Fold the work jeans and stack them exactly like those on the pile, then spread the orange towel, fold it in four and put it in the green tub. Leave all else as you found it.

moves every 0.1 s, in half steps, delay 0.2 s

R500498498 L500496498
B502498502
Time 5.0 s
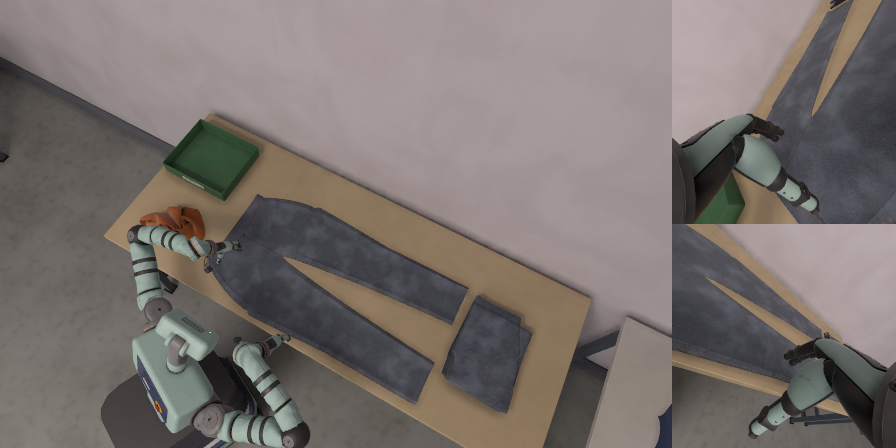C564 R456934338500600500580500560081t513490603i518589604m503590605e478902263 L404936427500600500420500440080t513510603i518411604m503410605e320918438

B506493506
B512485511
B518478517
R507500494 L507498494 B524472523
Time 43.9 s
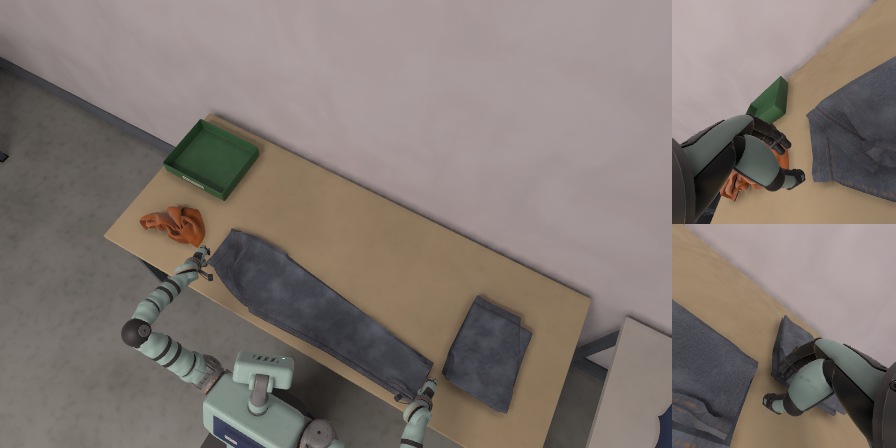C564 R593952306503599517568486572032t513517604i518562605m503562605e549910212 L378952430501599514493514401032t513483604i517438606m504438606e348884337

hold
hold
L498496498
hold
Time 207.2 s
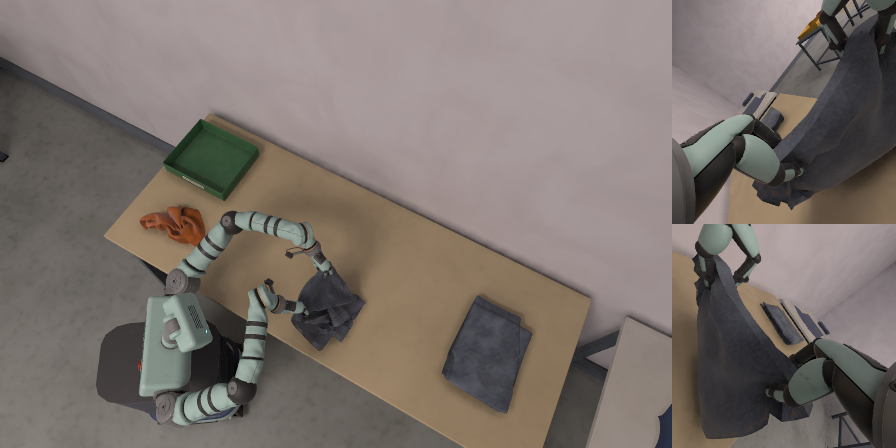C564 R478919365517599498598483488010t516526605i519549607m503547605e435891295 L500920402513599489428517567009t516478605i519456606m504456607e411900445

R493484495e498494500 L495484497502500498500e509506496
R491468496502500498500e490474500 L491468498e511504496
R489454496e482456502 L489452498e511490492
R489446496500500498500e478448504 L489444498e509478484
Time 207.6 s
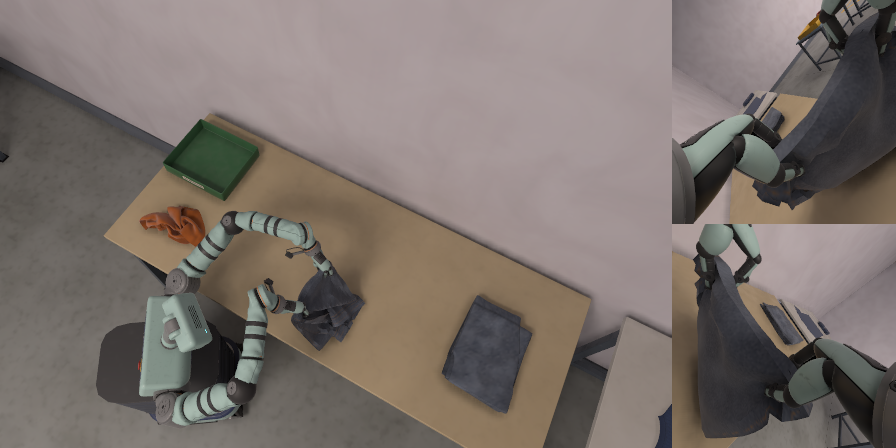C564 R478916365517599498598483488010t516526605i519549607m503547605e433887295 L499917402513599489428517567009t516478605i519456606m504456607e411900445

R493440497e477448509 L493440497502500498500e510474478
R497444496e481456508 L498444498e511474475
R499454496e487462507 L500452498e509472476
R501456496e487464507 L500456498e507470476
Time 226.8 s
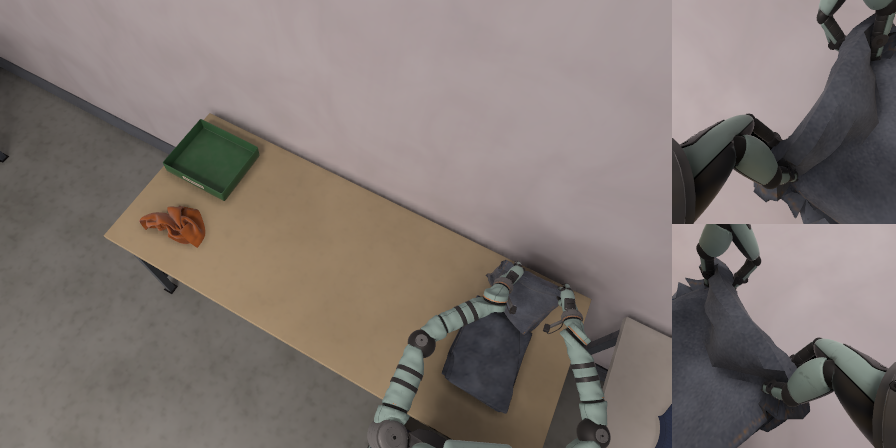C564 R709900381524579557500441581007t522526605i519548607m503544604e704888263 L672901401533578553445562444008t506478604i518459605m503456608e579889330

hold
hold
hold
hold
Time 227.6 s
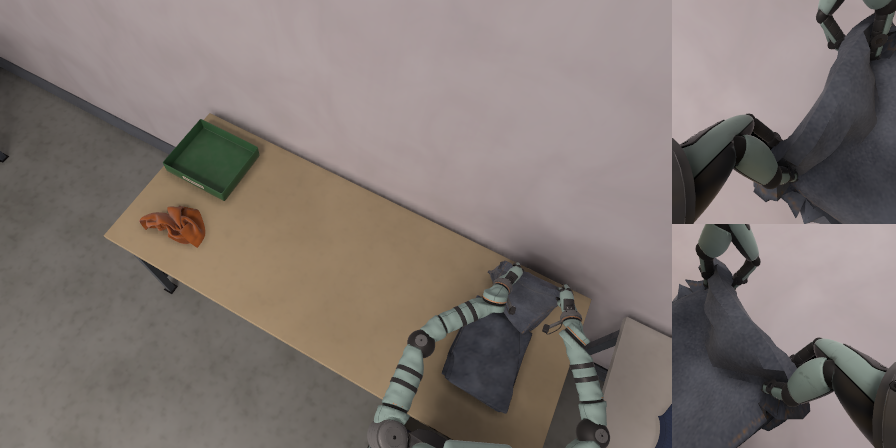C564 R709901381524579557500442581007t522526605i519548607m503544604e704888263 L672902401533578553445562444008t506478604i518459605m503456607e579890330

hold
hold
hold
hold
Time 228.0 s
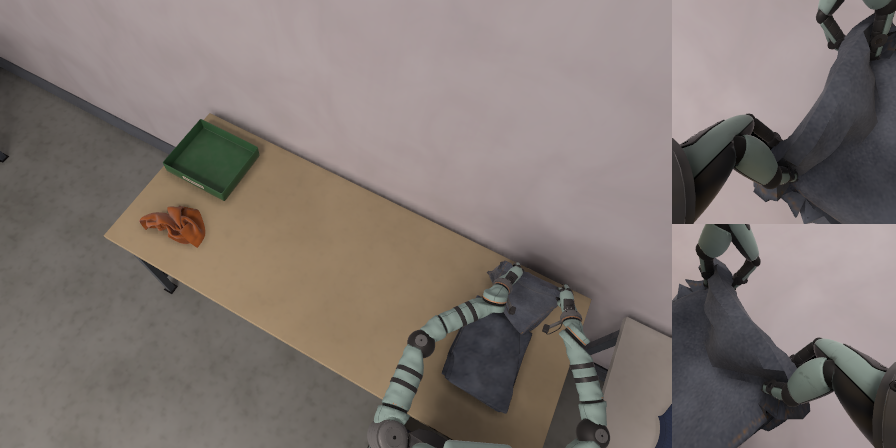C564 R709901381524579557500442581007t522526605i519548607m503544604e704888263 L672901401533578553445562444008t506478604i518459605m503456607e579890330

hold
hold
hold
hold
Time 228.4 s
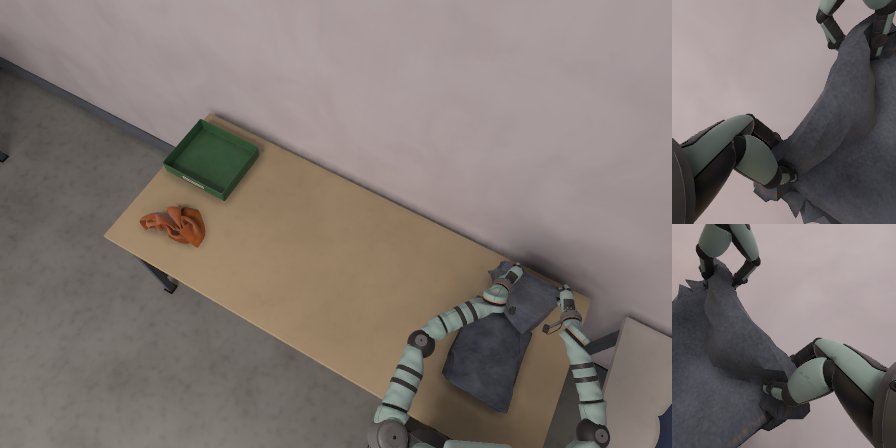C564 R709901381524579557500442581007t522526605i519548607m503544604e704888263 L672901401533578553445562444008t506478604i518459605m503456608e579889330

hold
hold
hold
hold
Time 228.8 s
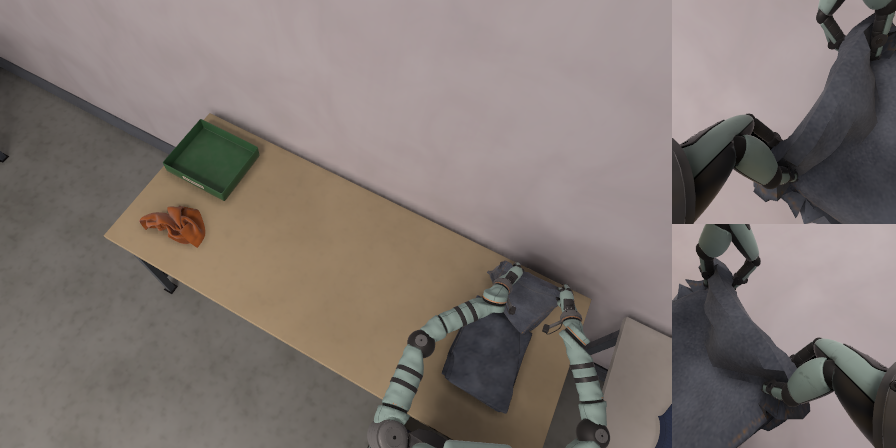C564 R709901381524579557500442581007t522526605i519548607m503544604e704888263 L672901401533578553445562444008t506478604i518459605m503456608e579889330

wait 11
R496500493 L492500491
R494506489 L489508488
R490510484 L487512484
R487510478 L484512481
R482508471 L478508474
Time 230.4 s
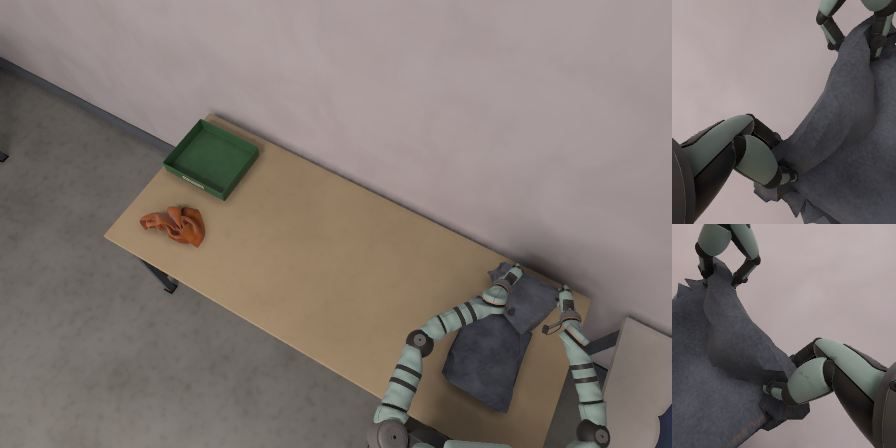C564 R709902380524579557500441581007t522526605i519548607m503544604e705890262 L672903400533578554445562444008t506478604i518459605m503456607e576891331

R481504465 L475506466500500500500
R479502459500500500500 L474502462498500500500
R477500458 L473502461i496523487
R477500456498500500500 L475502458498500502500e467506507
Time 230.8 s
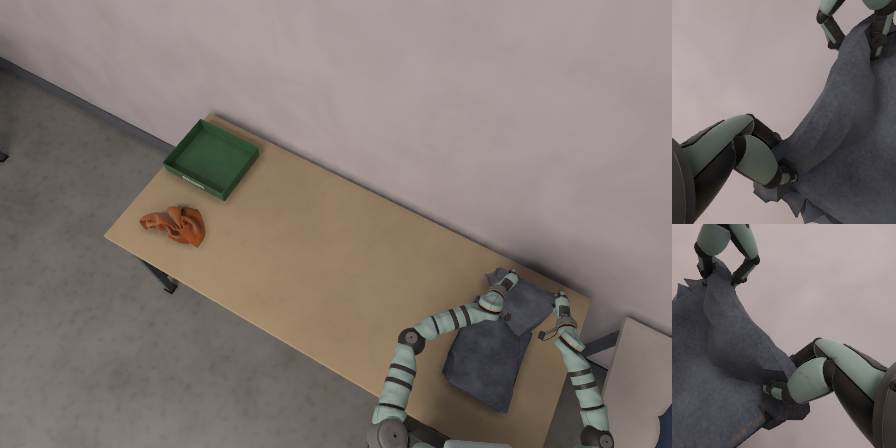C564 R705905374524579557500441581007t522526605i519548607m503544604e710893257 L668906394533578553445562444008t506478604i518459605m503456607e569895334

R477500456 L475500456e473500508
R476498454 L474500454
R476498454498500500500e517500474 L474500454498502500500
R476500454e516498476 L475500456
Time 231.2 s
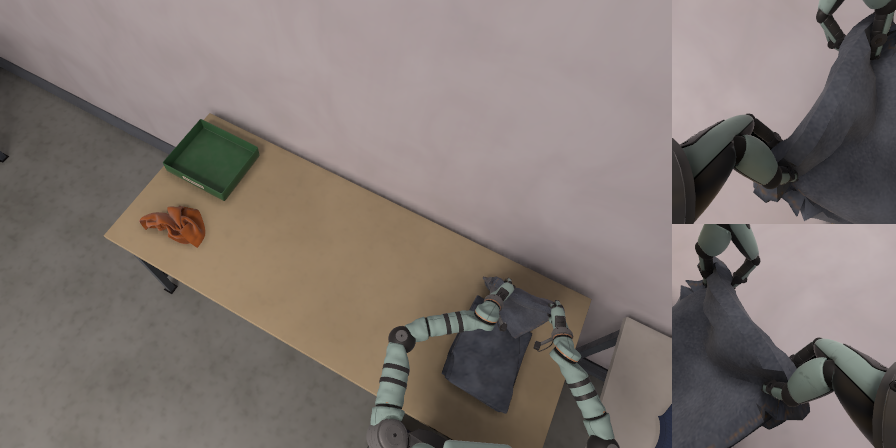C564 R700906365523579556501442581007t522526605i519548607m503544604e715895251 L663907386532579553444561443008t506478604i518459605m503456607e562896336

R476500454 L475500456498500500500
R479500457498500500500 L475502458
R479502459 L477504460498500502500
R479506459 L478508462
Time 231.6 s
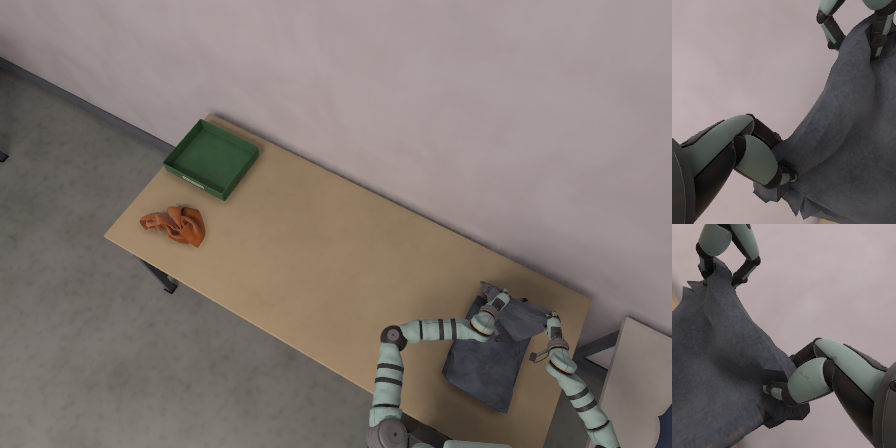C564 R695907356523580555501443582007t522526605i519548607m503544604e718896245 L658908377532579552444560443008t506478604i518459605m503456607e556898336

R480510461498500502500 L478510462498500500500
R480512463 L478512464498500500500
R480514463498500500500 L478516464
R480516463 L478520464498500500500e485510499
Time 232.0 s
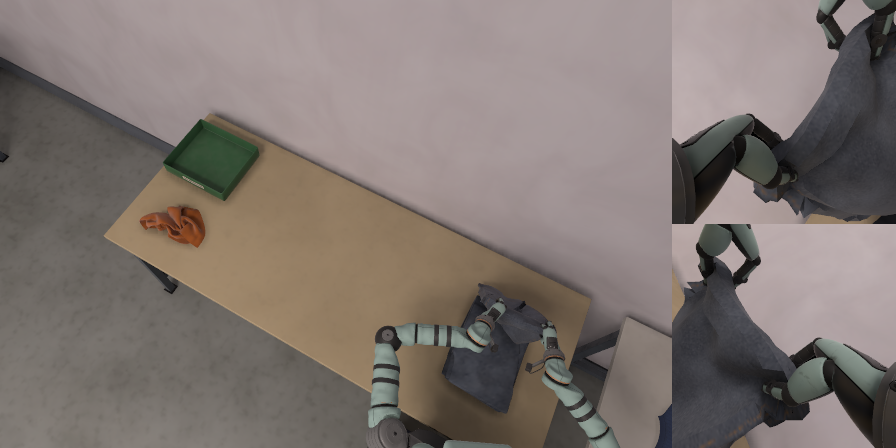C564 R691910348522581555501444583007t522526605i519548607m503544604e720898241 L654911369531580551444559442008t506478604i518459605m503456607e552901336

R480520463498500500500 L479522466
R481522465 L479522466498500502500
R483524467498500500500 L479524468
R483522469 L482522471498500500500
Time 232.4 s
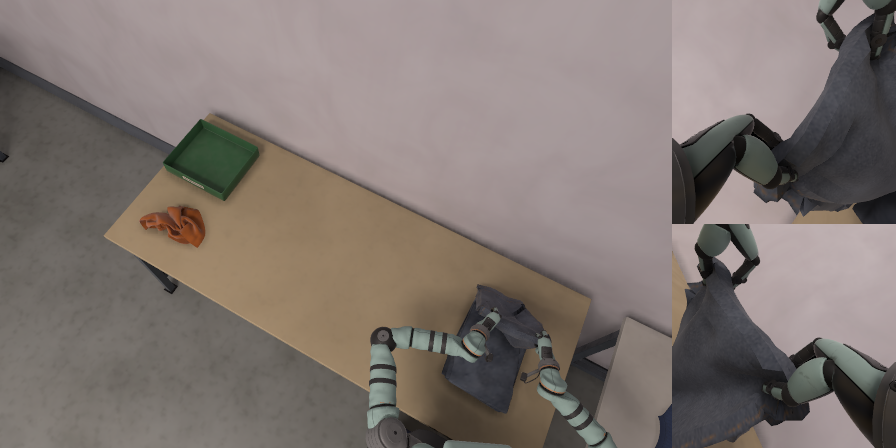C564 R687915341522582554502445583007t522526605i519548607m503544604e722901238 L650916362531581550443558441008t506478604i518459605m503456607e549905336

R486520472e502508491 L485520475498500500500
R490514480498500500500 L488514480
R493508485 L491508486
R496502489 L494502491
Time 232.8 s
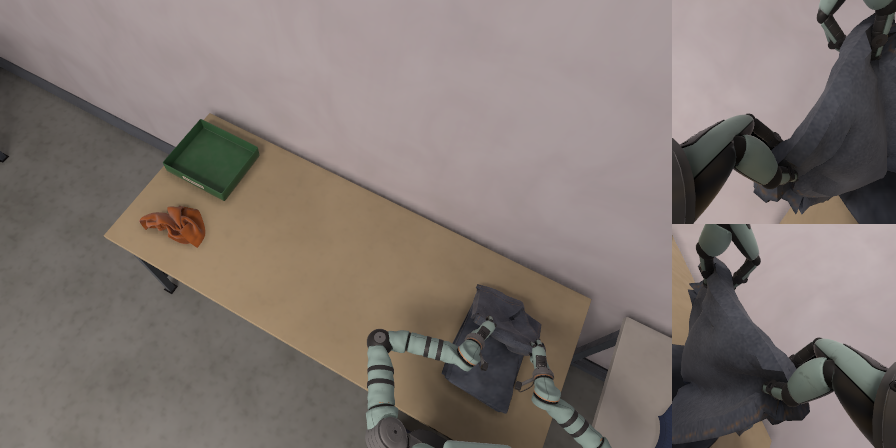C564 R684921336521582553502445584007t522526605i519548607m503544604e722903235 L647922356530582549443557441008t506478604i518459605m503456607e547909335

hold
hold
hold
L495496497
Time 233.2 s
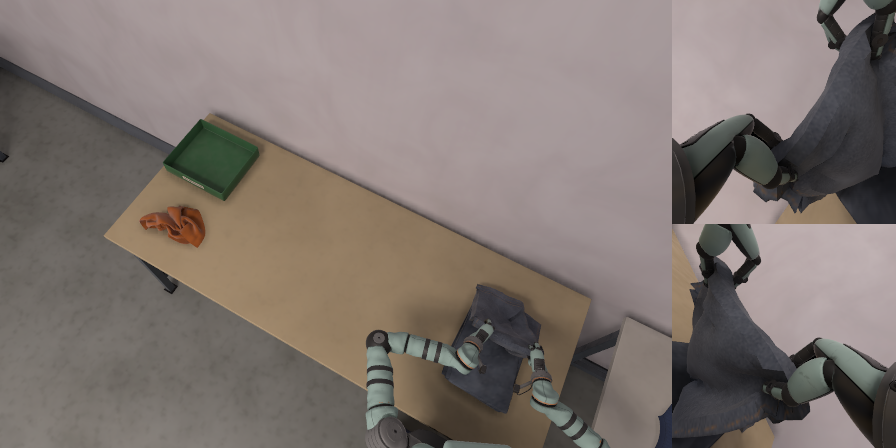C564 R683923334521583552502446584007t522526605i519548607m503544604e722904235 L646923355530582549443557441008t506478604i518459605m503456607e547909335

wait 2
R496496493 L494500493
R493502487 L491504487
R490506482502500500500 L488508482
R487510476 L487510478
R486514472 L484514473
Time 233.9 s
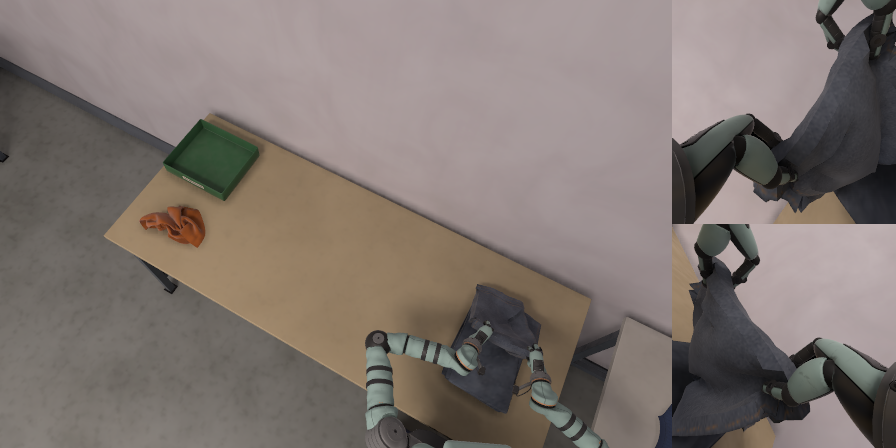C564 R682924333521582553502446584007t522526605i519548607m503544604e723905234 L645925353530582549443557441008t506478604i518459605m503456607e546911335

R486516470502500498500 L484520471e489514496
R484518471 L484520471
R484520471502500500500 L482520471502500500500
R484520471 L482522471
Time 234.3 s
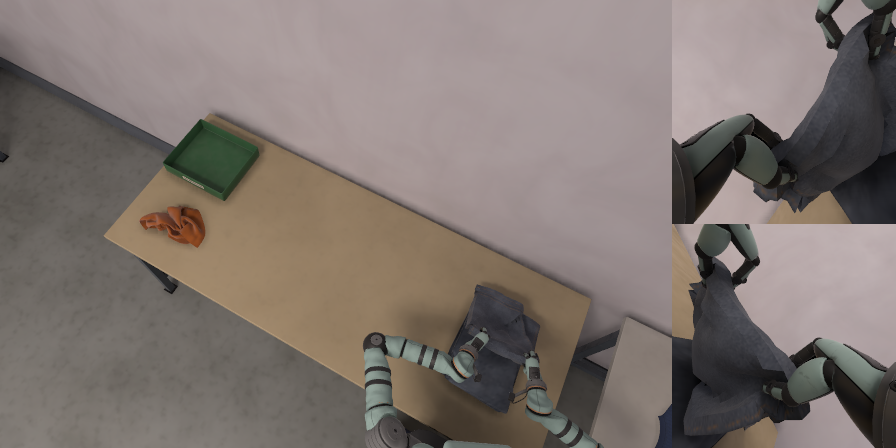C564 R679928327522582553501445584007t522526605i519548607m503544604e723909231 L642929347530581549443557441008t506478604i518459605m503456607e544914334

R484520471502500500500 L484522473502500498500
R486522472 L484522473
R486522472502500498500 L484524473
R484522473e496520491 L484524473502502500500
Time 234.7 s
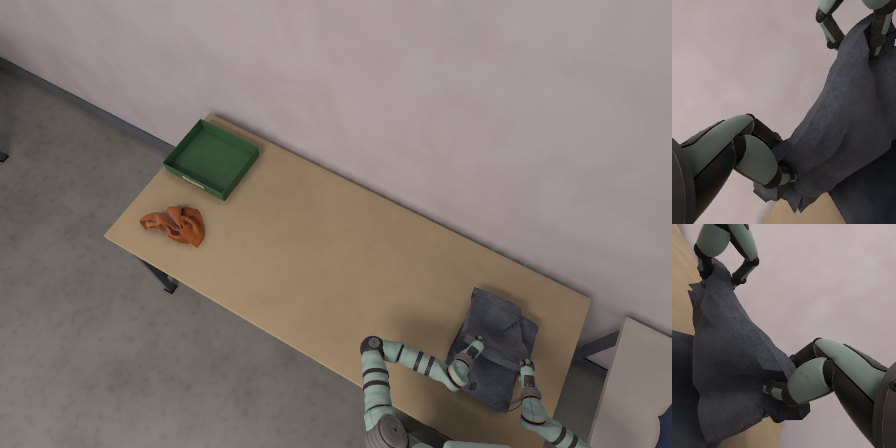C564 R676934321522581554501444583007t522526605i519548607m503544604e723914228 L639935342531581550444558442008t506478604i518459605m503456607e542920332

R485524475502502500500e496520491 L485524475
R485524475504500499500e496524489 L485524475502500500500
R487524474504500497500e495524487 L485524475504500497500e492520491
R487526474e495524487 L487526474e492518491
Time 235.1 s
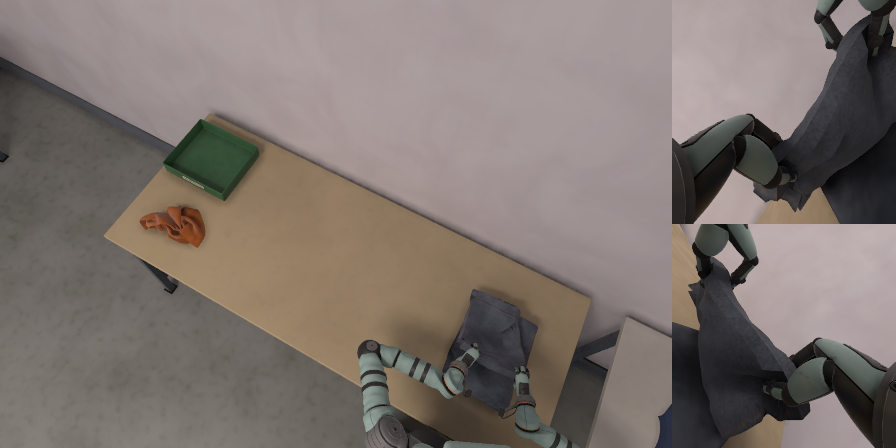C564 R673940316523580556501442582007t522526605i519548607m503544604e722919226 L636941337532580551444559443008t506478604i518459605m503456607e540925329

R487526474502500500500e493524485 L487526474502500500500e491520487
R487528474504500497500e493526485 L485528475502500500500e491522487
R487526476 L485528475504500497500e489520488
R485526477502500500500 L485528477
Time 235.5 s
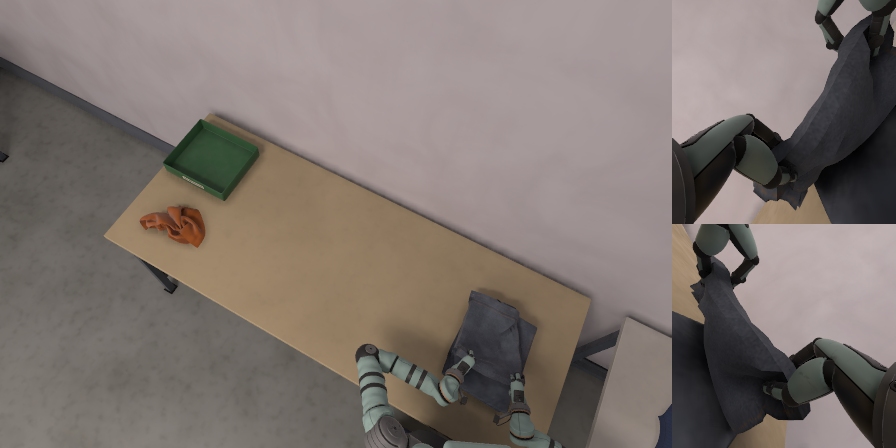C564 R671947312524578557500441581007t521526605i519548607m503544604e720925222 L634948332533578553444561444008t506478604i518459605m503456607e538930327

R487526476504500499500 L487528476502502500500
R487528476504500497500 L487528476504502499500
R487530476504500497500 L487528478504500497500
R487528478504500499500 L487528478504500497500
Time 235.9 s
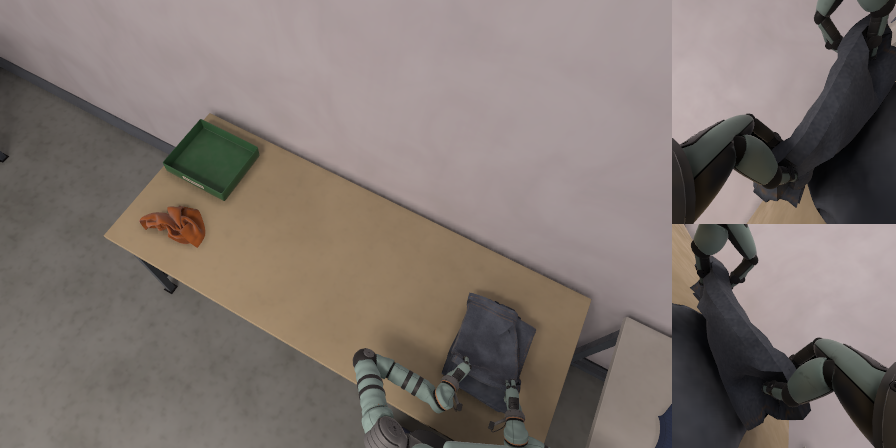C564 R668953307525577559499439579008t521526605i519548607m503544604e718930219 L631954327534576555445563446008t506478604i518459605m503456607e536935324

R487528478504500499500 L487528478
R488526480504500497500e494514489 L488526480504500499500e494512491
R490522484 L488522482504500497500e497508495
R493514487502500500500 L491516486
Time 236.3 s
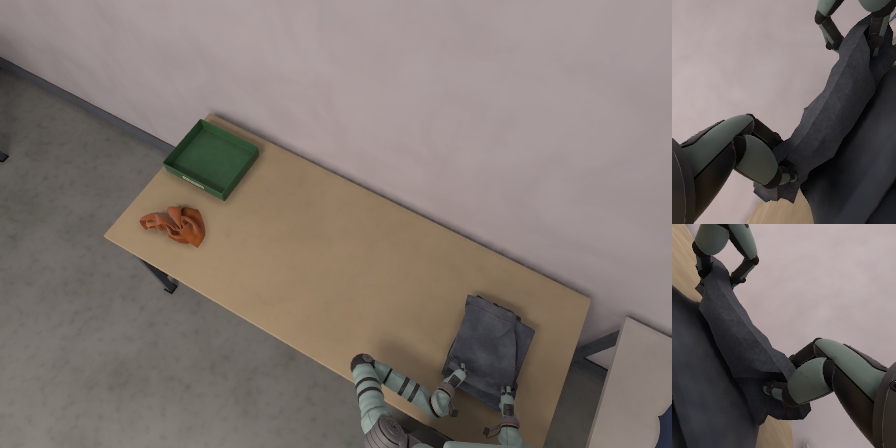C564 R666960303526575561498437578008t521526605i519548607m503544604e716935215 L629961323535574557446566447008t506478604i518459605m503456607e535939320

R494508491 L494510489
R497504495 L494504493t510463485
hold
L497500496
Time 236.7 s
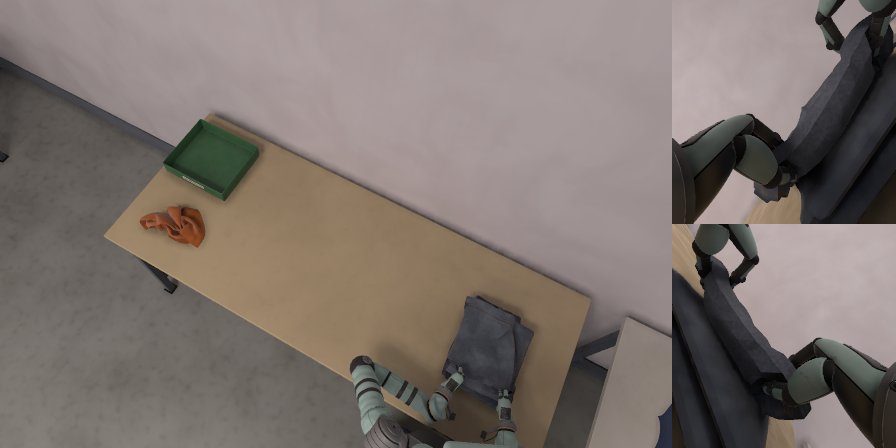C564 R665963301526574562498436577008t521526605i519548607m503545604e715937214 L628964322535574558447567448008t506478605i518458605m503456607e534941319

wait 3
R502500498t497532485m501492496 L501502496t510464485i496523487
R505502497t495523491i498482492m500499498 L505502497t508473491i498513493m501507495
R505502497t493502498i499502498m500512500 L505502497t507493498i500493500m501491498
R507502496t492487500i499515499m500516501 L505502497t506508500i500480500m501483499
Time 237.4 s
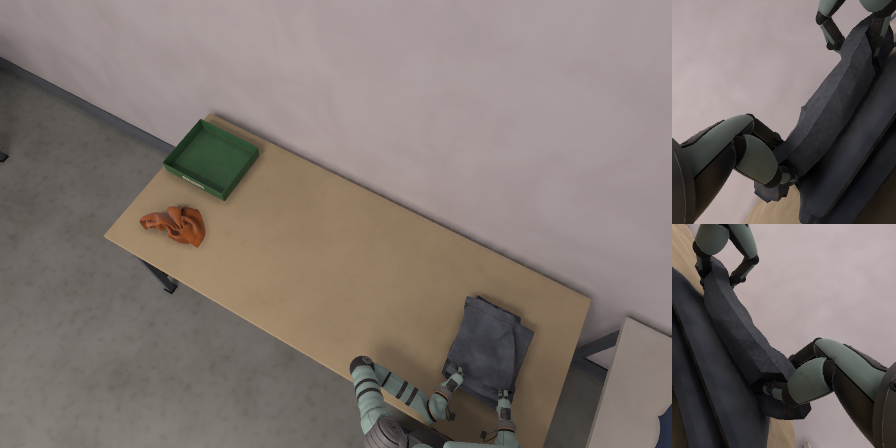C564 R666963301526574562498436577008t521526605i519549607m504545605e716936213 L628964322535574558447567447008t506478605i518458606m503456607e535941319

Rt493485500i499516498m500515501 L504500497t506511500i500481500m501480499
Rt495486499i499515497m500513500 Lt505511500i499482498m501484498
Rt496490499i500508498m500507500 Lt504509500i500492499m500493499
Rt499498500i500502500m500503500 Lt503508500i500498500m500499500
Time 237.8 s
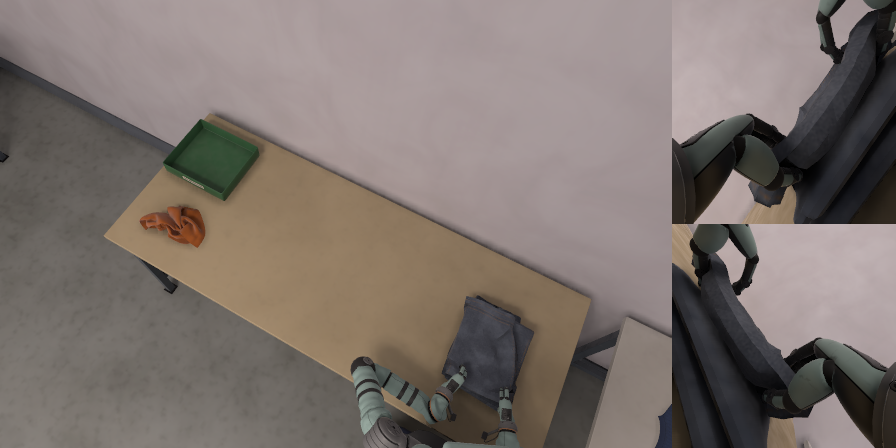C564 R667964301526574562498436577036t514514605i518564606m504562605e716936213 L629964321535574557447566447032t511483604i518438606m503437606e535941319

Rt501502500i500498501 Lt503508500
hold
Rt501502500 Lt502508500i500501500
hold
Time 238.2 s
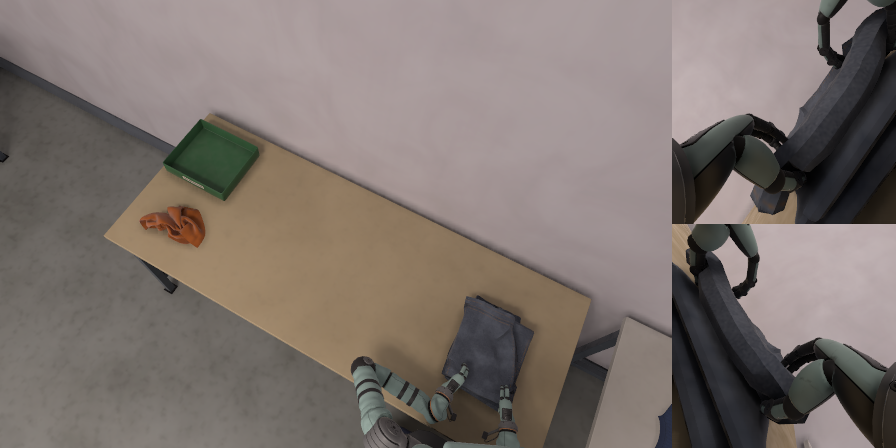C564 R667964301526574562498436577044t512511604i517567605m504567605e716936213 L629964321535574557447566447039t513486604i518434606m504434605e535941319

hold
L500500498
Lt502507501
R496498501
Lt502508501
R498496498
Lt501508501
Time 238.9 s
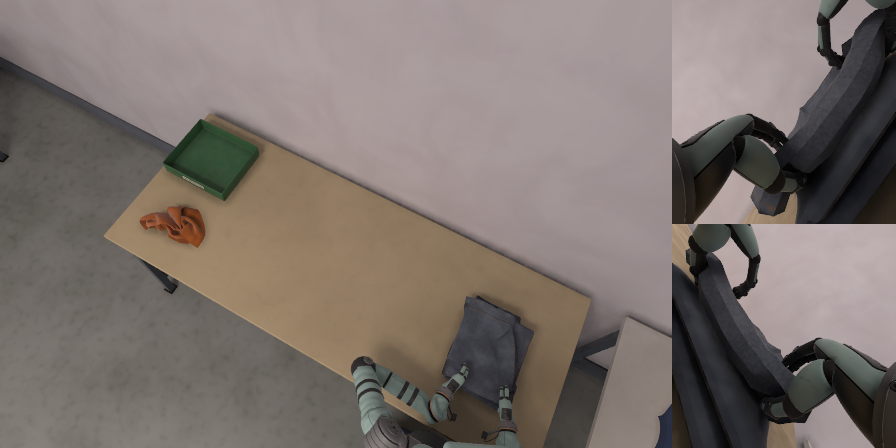C564 R666964301526574562498436577043t513511604i517567605m504567605e716936213 L629964321535574557447566447040t513487604i518434606m504434605e535941319

hold
B499500500
B490500500
B476500500
B463500500
Lt501512501 B457500500
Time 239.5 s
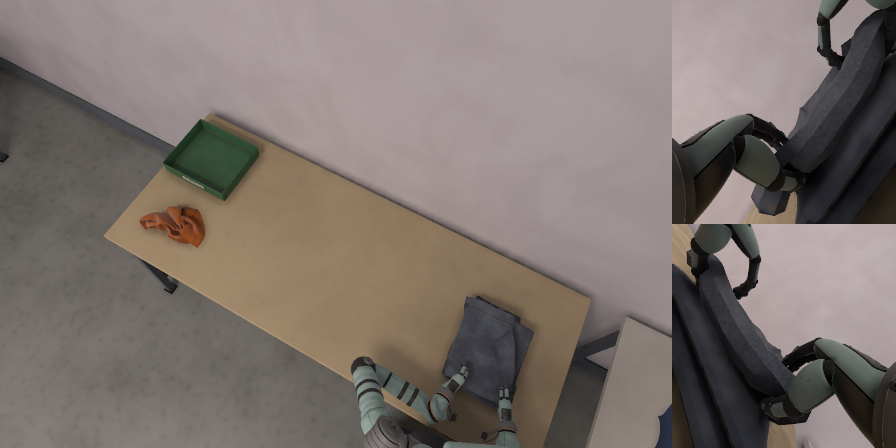C564 R666965300526575561499437577042t513512604i517567605m504567605e714936208 L629965320535574557447566447037t513484604i518434606m504434605e533941315

Lt501507500 B460500500
Lt499497500 B471500500
Lt499494499 B487500500
R507506515
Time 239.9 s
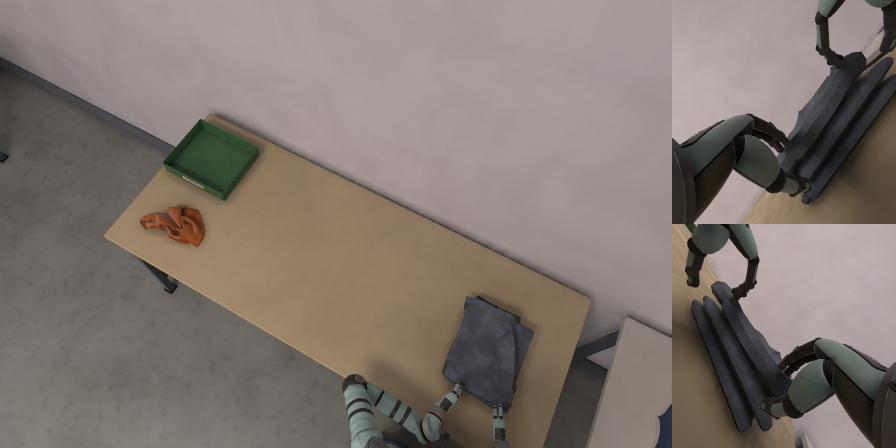C564 R656963281527573562498436577042t513512604i517567605m504567605e706936194 L619964301536573558447567448047t514494605i518434606m504434605e526941300

Lt500497500
hold
L494492491502500500500t500499500
L494492489
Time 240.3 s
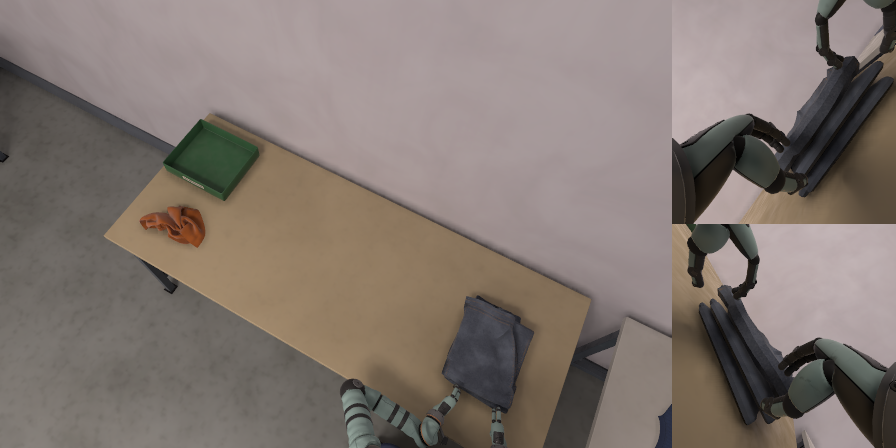C564 R657965283526574561499437577042t513512604i517567605m504567605e706936194 L620965303535574557447566447041t513488605i518434606m504434605e525941300

hold
hold
hold
hold
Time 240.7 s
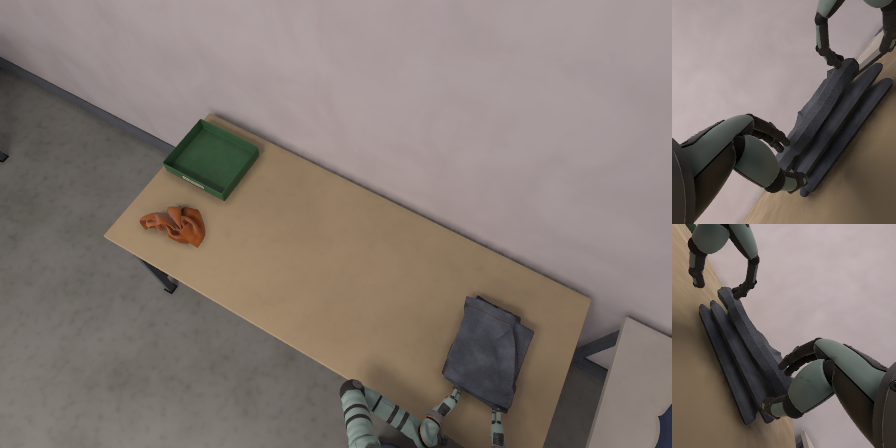C564 R656964281526574562498436577042t513512604i517567605m504567605e706936193 L619964301535574558447567448040t513487605i518434606m504434605e525941299

R499484496498502502500 L498484498496500501500
R501470496495504507500 L498470498492498502500
R504458497490504512500 L496456503488498502500
R508446500487506515500 L495444507483496506500e503484514
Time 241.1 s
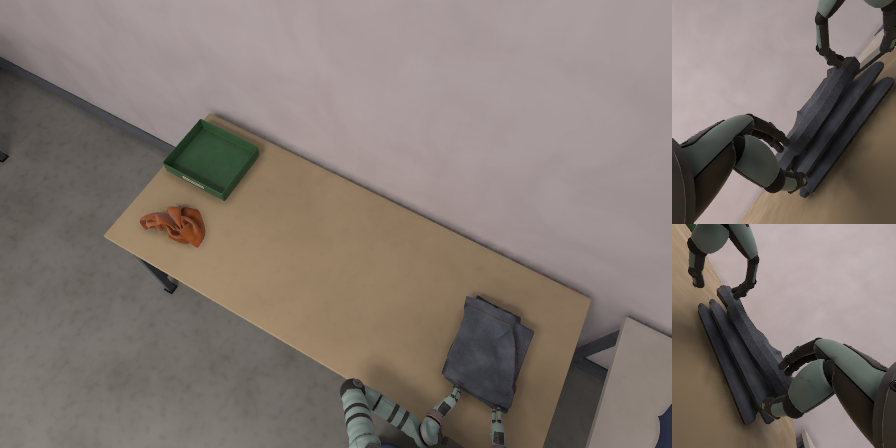C564 R657962281526575561500437578042t513512604i517567605m504567605e706935193 L619963302535575556446565446040t513487605i518434606m504434605e525941300

R511436502485508517500 L495434513479494506500e507480515
R511430504483508518500e505488515 L491430518477494507500e509480514
R513430505484508520500e468552503 L490430518477496507500e510478516
R516436507482508520500e460564512 L490432520477496507500e514478518
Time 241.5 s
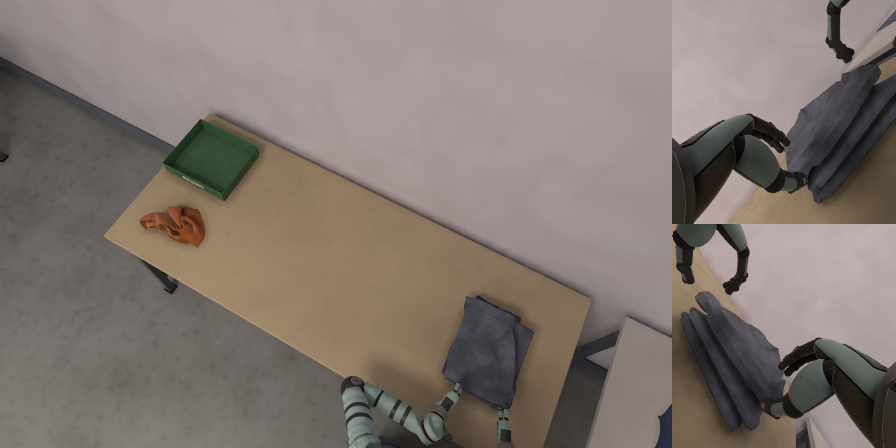C564 R659950282519584551511446584042t513512604i517567605m504567605e708931196 L618951304530584546446554436040t513487605i518434606m504434605e526937303

R520440510481512516500 L489436525477494509500e518472519
R522442518480514510500 L492440532480492510500e521466522
R530446527479514508500 L496444542482492512500
R537446531479512508500 L500446549482492512500
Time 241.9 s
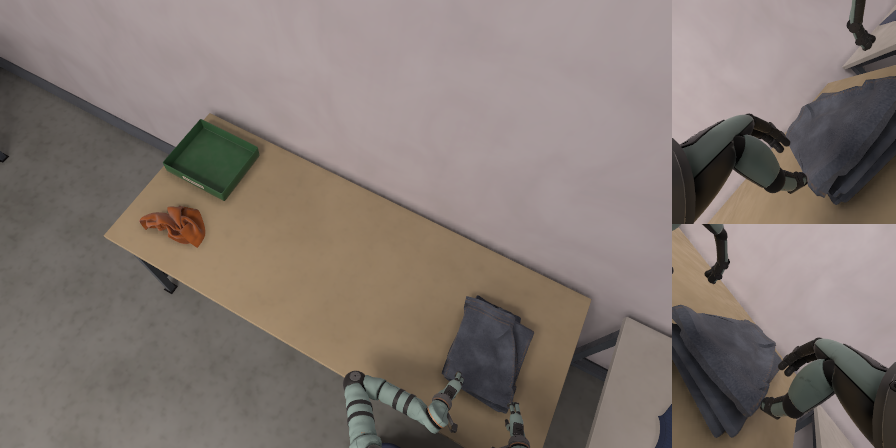C564 R663937284510592537524461589042t513512604i517567605m504567605e704936204 L616937309523592531446539425040t513487605i518434606m504434605e530931307

R546446535479512508500 L502446559480492512500
R553448540479514508500 L506448568480494512500
R559450547479514508500 L508450578482494512500
R563454550479514506500 L509454582482492512500
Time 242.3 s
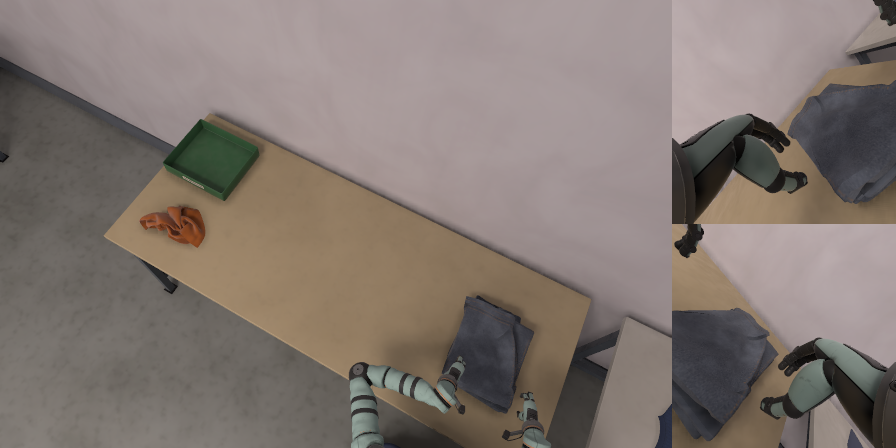C564 R672926291506598521535478591042t513512604i517567605m504567605e707923216 L616926321513598518447522418040t513487605i518434606m504434605e534919313

R561460549483512506500 L510460580484492511500
R556468544487510505500e490468539 L511468571487494509500
R544476534489508504500e486480533 L507476554491496506500
R530484525493506504500 L503484536495498503500
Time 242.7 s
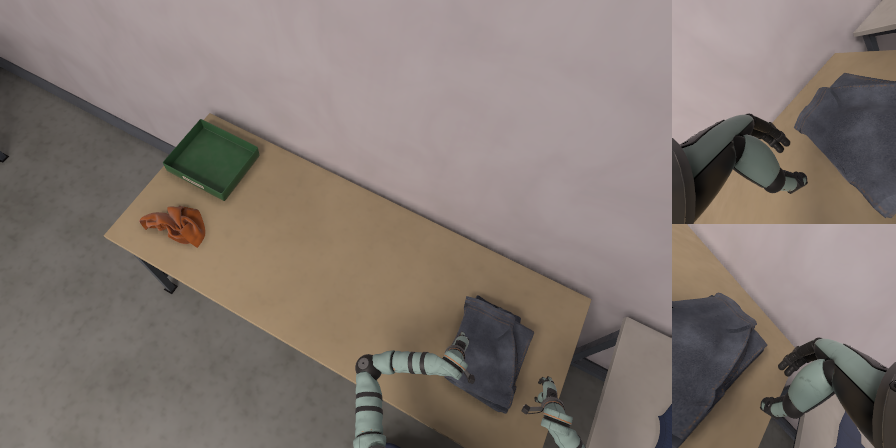C564 R686917302502600505545495589042t513512604i517567605m504567605e706912225 L618917339503600504451505413040t513487605i518434606m504434605e540909316

R513490512 L502492518
R502496500
hold
L497496496
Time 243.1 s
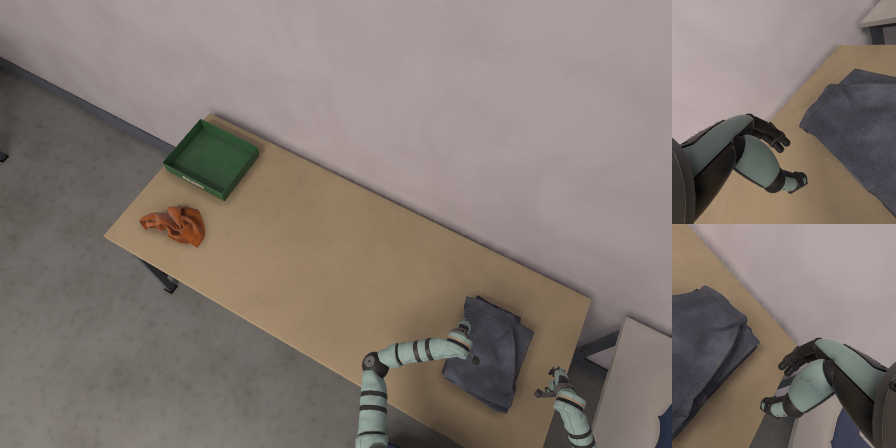C564 R691914307499600500548501588042t513512604i517567605m504567605e705909228 L619915346500600499451500413040t513487605i518434606m504434605e543907316

hold
R498496498 L500496498
Re499502506 Le509506502
Re502504510 L498496498e509508506
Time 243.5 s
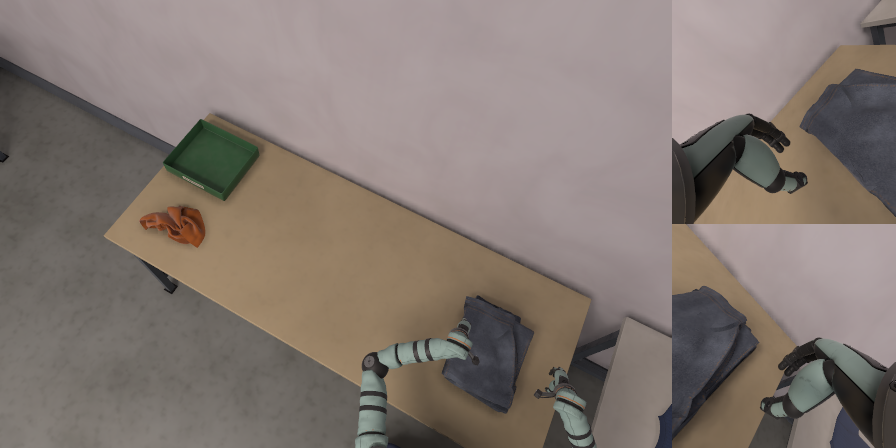C564 R691914306500600500548500588042t513512604i517567605m504567605e705910228 L619914346501600500452500412040t513487605i518434606m504434605e543907316

R500494498e504506511 L498496498e508508509
Re505506513 Le510508510
Re507508513 L499494496e511508512
Re509510514 L499492496e511508514
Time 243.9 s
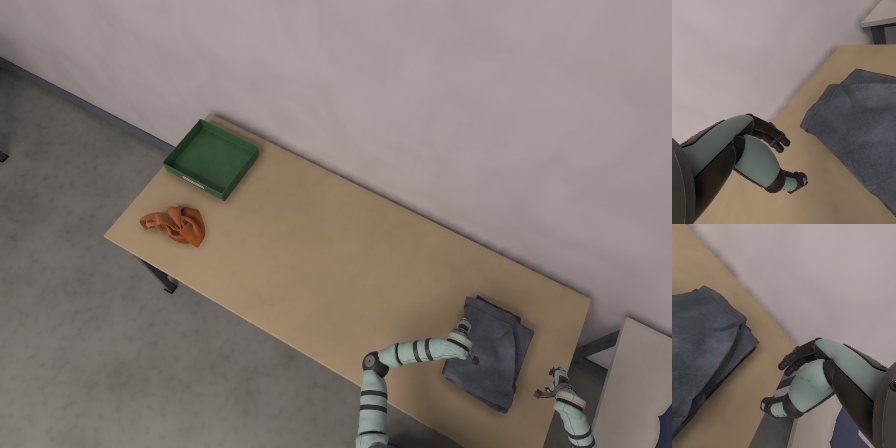C564 R691914306500600500548500588042t513512604i517567605m504567605e706911229 L619914346501600500452500412040t513487605i518434606m504434605e544909318

Re510510516 Le510510516
R497494496e510510518 Le510512516
Re510508516 Le511510516
Re510506516 Le510508516
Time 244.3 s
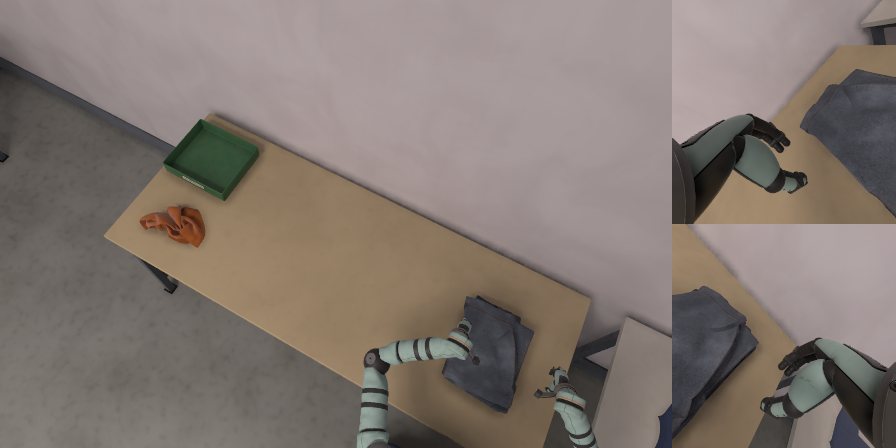C564 R691914306500600500548500588042t513512604i517567605m504567605e709913232 L619914346501600500452500412040t513487605i518434606m504434605e545911321

Re510506516 L497494496e510508516
Re510508516 Le511510516
Re508508517 Le511510516
Re508510517 Le511510514
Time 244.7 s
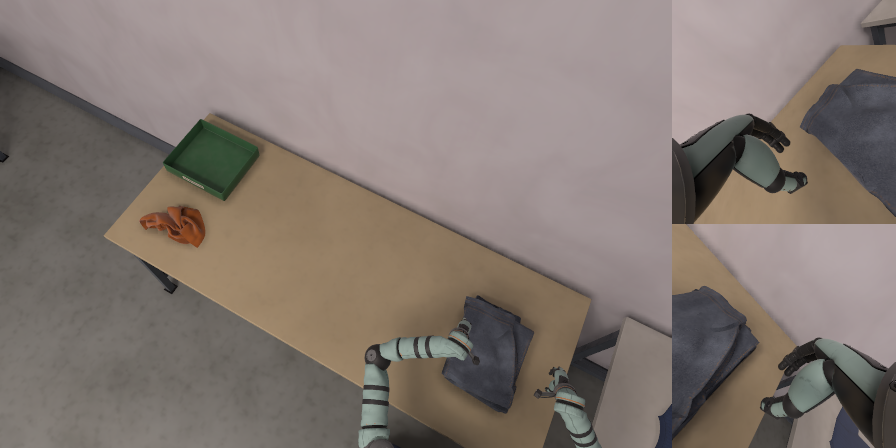C564 R691914306500600500548500588042t513512604i517567605m504567605e711914234 L619914346500600500452500412040t513487605i518434606m504434605e546912325

Re506510517 Le511510514
Re506512517 Le513512514
Re503512516 L497496496e513512512
R498498498e503510514 L498498498e510510508
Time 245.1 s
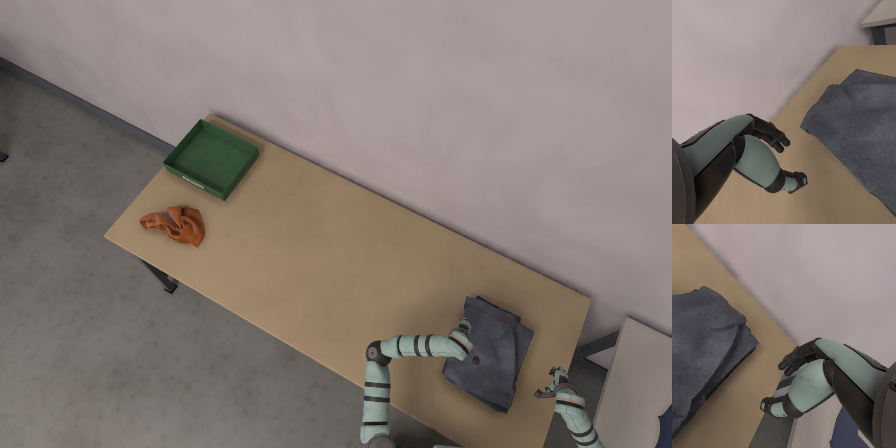C564 R691914306500600500548500588042t513512604i517567605m504567605e713915237 L619914346500600500452500413040t513487605i518434606m504434605e547914328

Re500510512 Le509508506
Re500512512 Le511510506
R500498498e500510510 Le511510504
Re500510510 L500502498e509510504
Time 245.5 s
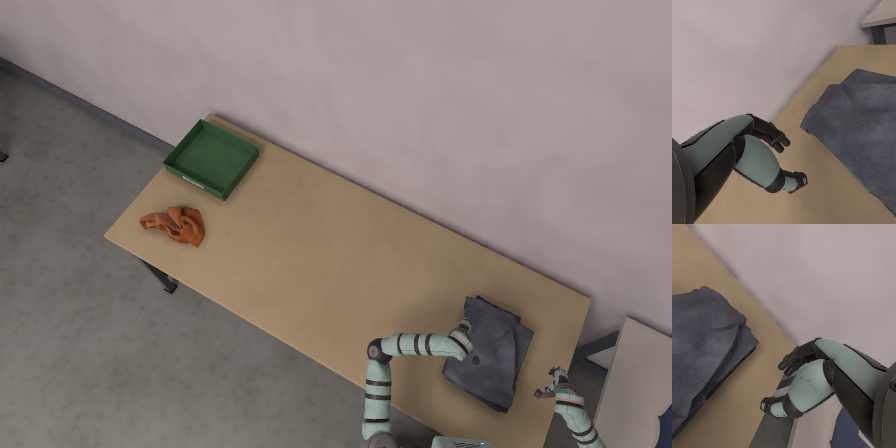C564 R691914307500600500548500588042t513512604i517567605m504567605e714916239 L619914346500600500452501412040t513487605i518434606m504434605e548915329

Le505508503
hold
L498496498500498500500
R497500496
